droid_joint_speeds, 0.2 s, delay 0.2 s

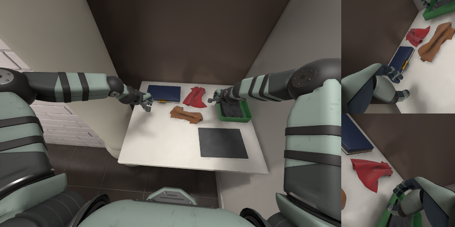R joints 121 11 12 89 10 9 -11, 634 -213 107, 7 0 -100, 100 -2 7, 28, tips 13 19 104, 20 59 106, 5 59 105, -8 34 55. L joints 116 38 49 108 38 16 -41, 545 160 133, -1 0 -100, -96 28 1, 27, tips 13 -20 104, 20 -59 105, 5 -59 105, -8 -33 56. Torso joints 788. Base. Head 5 54. Camera 128 6 671, 58 5 -81, 8 -100 0

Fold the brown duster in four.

[-0.02, -0.17, 0.12, 0.08, 0.18, -0.02, 0.19, 0.65, 0.000, 0.000, 0.000, 0.000, 0.000, 0.000, 0.000, 0.000, 0.000, 0.000, 0.000, 0.000, -0.29, -0.26, 0.09, -0.43, -0.13, -0.08, -0.20, 0.67, 0.000, 0.000, 0.000, 0.000, 0.000, 0.000, 0.000, 0.000, 0.000, 0.000, 0.000, 0.000, 0.003, 0.000, 0.000, 0.00, 0.00, 0.00]
